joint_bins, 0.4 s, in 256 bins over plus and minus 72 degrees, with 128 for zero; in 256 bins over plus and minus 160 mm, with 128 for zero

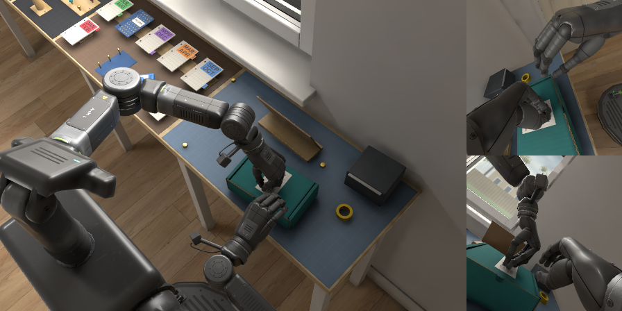R joints 37 39 -89 131 126 82 -92, 399 -67 953, 80 11 -59, 58 10 81, 16, tips 15 31 125, 21 62 125, 4 62 125, -13 63 121, -28 65 109. L joints 78 27 -89 92 89 -56 -10, 443 -1 906, -13 7 -99, -28 95 11, 0, tips 14 -39 125, 21 -48 125, 4 -49 125, -13 -51 122, -27 -53 109. Torso joints 327. Base. Camera 46 -438 2007, 31 44 -84, 72 -69 -9

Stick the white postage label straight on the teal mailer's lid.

128 128 128 128 128 128 128 43 128 128 128 128 128 128 128 128 128 128 128 128 128 128 128 126 128 127 127 127 129 128 2 128 129 127 128 128 128 128 128 128 128 128 128 128 128 128 128 128 128 128
